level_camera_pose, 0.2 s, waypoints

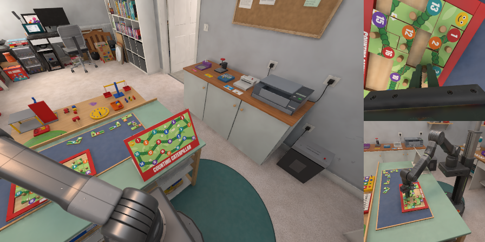R -754 741 353, 0 100 -1, -90 1 45, 11. Base. Head -38 44. Camera 1544, 0 68 73, 100 0 0
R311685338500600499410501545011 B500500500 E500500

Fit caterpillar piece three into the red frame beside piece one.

R311686338500600499410500544000 E501500
